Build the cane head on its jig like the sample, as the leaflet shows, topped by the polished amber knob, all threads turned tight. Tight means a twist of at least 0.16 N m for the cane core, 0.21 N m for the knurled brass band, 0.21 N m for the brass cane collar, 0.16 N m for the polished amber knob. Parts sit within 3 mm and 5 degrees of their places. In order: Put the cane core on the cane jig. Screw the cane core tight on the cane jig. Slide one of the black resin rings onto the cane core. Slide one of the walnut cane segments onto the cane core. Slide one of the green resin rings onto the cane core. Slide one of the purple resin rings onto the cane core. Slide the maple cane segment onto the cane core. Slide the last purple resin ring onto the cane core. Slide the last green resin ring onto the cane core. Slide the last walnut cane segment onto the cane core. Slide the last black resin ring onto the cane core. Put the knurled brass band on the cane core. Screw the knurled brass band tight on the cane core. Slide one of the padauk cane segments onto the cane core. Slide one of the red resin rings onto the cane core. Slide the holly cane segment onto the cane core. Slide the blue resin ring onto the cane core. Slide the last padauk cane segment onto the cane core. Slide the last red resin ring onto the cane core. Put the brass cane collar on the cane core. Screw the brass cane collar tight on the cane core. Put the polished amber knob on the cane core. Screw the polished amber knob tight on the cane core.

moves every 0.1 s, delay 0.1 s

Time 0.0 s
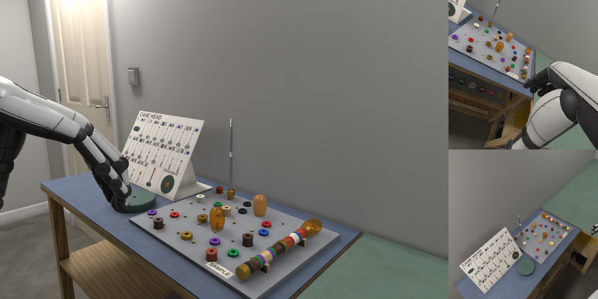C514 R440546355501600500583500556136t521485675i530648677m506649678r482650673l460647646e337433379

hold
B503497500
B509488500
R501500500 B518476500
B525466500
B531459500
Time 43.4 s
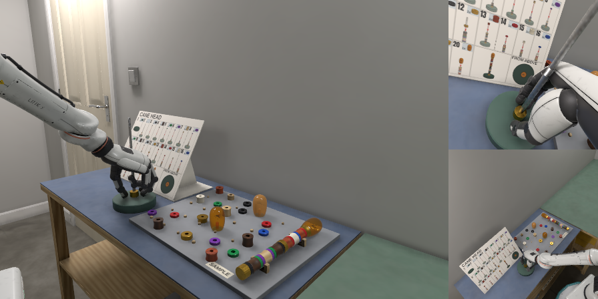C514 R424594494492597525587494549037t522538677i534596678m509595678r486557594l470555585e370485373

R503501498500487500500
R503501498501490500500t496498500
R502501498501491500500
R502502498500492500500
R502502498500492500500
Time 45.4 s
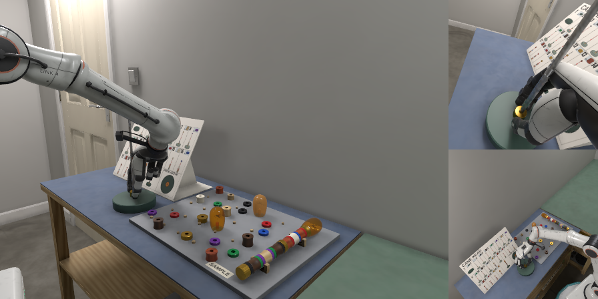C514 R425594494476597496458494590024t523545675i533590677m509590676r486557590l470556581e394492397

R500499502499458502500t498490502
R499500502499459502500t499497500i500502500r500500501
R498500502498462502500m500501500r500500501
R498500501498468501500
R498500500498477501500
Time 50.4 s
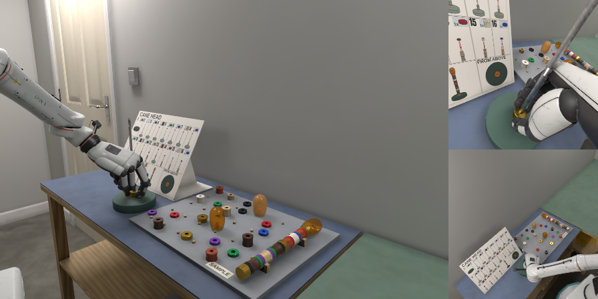C514 R424594494513596524597493475019t522545677i534585678m509585678r485561579l469559573e372487388

R498499500499542500500
R498499501499542500500
R499499501499543500500
R499499501499543500500
R499499502500542500500
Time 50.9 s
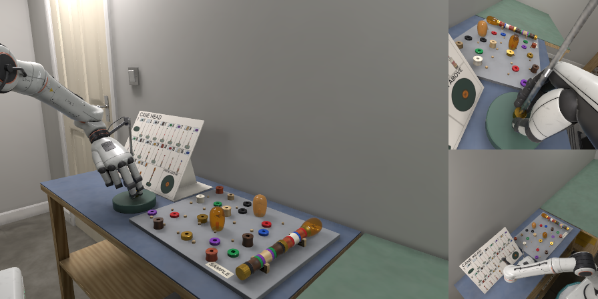C514 R424594494526596507549493413019t521545677i534585678m508585678r485561579l469559573e374498417

R500499502500541500500
R500499502500538500500
R500499501500529501500
R499499501500518501500
R499499500500508500500
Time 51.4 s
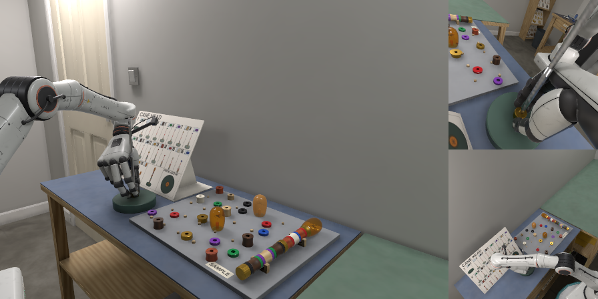C514 R424594495524596489485493401019t520545677i534585678m508586678r485561579l469559573e384515435

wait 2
Rt500510497i499496498m500495498
Rt500501500i500499500m500499500
R498499499500499500500t500499500i500501500m500501500
R498499499500498500500t500498500i500501500m500502500
R499499498500495500500t500498500i500502500m500502500
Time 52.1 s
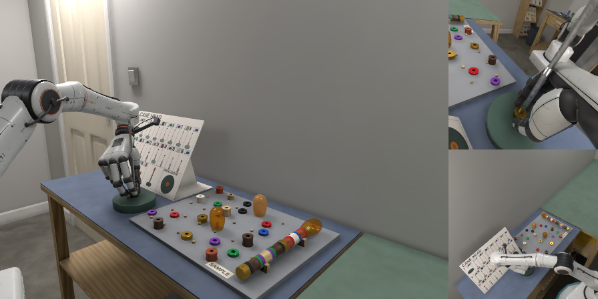C514 R424594495524596489482493402021t520544677i534587678m509587678r485561579l469559573e385516437

R499499498500492500500t499497500i500502500m500503500
R499499497500486500500t500492500i499508500m500508500r500499502l500499502
R499499497500478500500r500497509l501497507
R499499496500469500500t500493500r500499507l501498505
R499499495500462500500t500495500r500499504l501498507
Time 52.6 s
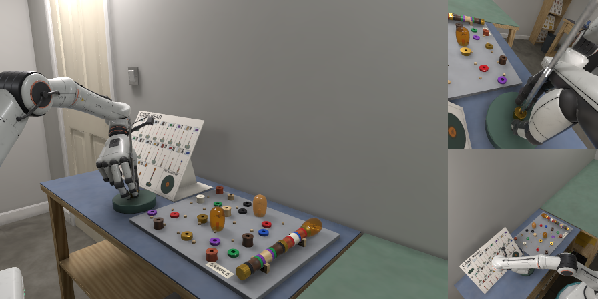C514 R424594495526596494504493400034t521539676i534594678m509595678r485559582l469558575e381511432

R499499495500458500500r500500503l501499506
R500499495500457500500
R501499495500457500500r500500503
R501499495500459500500r500500503
R501499496500459500500t498500501r500500503l501500501
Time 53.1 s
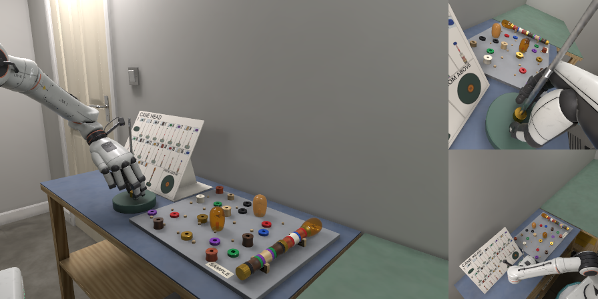C514 R424594494522596515573494432040t523535676i533596678m509596678r485558590l469556584e373494409

R502500496500460500500
R502500496500462500500t497501500r500499502
R502501496500462500500
R502501497500464500500
R503501497500466499500t496500500
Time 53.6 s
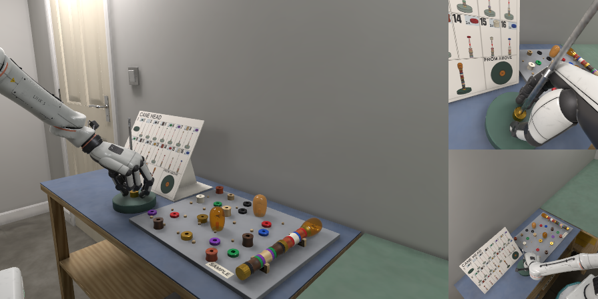C514 R424594494505596526600494502038t522537677i533596678m509596678r486557593l470556585e372486383

R503501497501471500500
R502501497501475500500m501500500
R502501497501479500500
R502501498500483500500t497498500
R503501498501487500500m500501500
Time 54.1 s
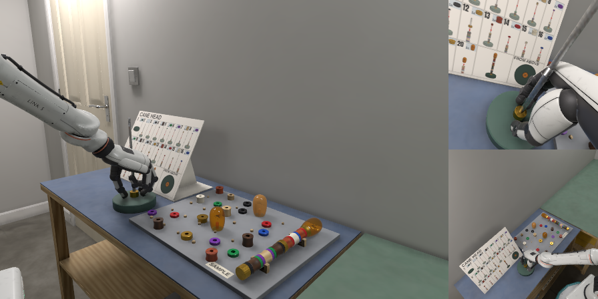C514 R424594494491596525585494552036t521538676i533596678m509595678r486557593l470556585e370485372

R503501499501489500500
R502501498500491499500
R502501498500492499500
R502501498500492500500t497498501
R502501499501492500500
